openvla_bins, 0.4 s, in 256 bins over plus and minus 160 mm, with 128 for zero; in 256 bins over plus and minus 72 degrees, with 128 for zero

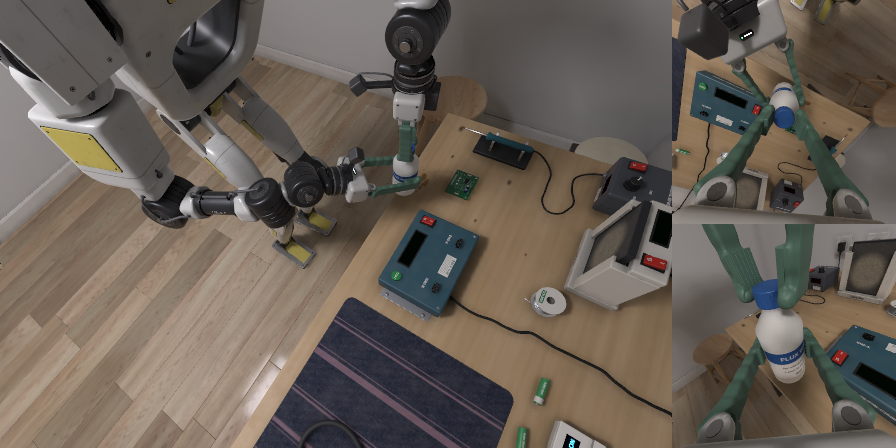R 167 -121 744, 95 -15 28, 28 83 -48, 50. L 148 -160 666, 14 47 87, 28 -86 42, 30. Camera 739, -14 -47 -87

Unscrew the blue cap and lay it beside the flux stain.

128 128 128 128 128 128 91 128 128 128 119 97 70 42
